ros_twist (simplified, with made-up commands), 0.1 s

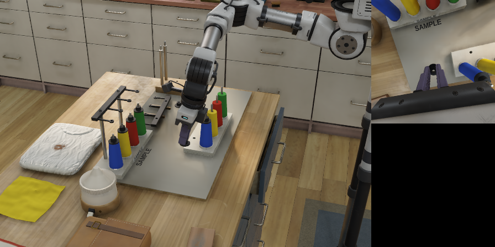R 639 380 109, 21 0 -98, 1 -100 0, 15. Base. Camera 234 1516 897, 28 -80 -52, -95 -33 -1

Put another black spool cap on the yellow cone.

twist: {linear: {x: -0.035, y: -0.109, z: 0.179}, angular: {x: 0.00, y: 0.00, z: 0.00}}
gripper: {position: 0.010}
cmd_vel: {linear: {x: 0.000, y: 0.000}, angular: {z: 0.00}}
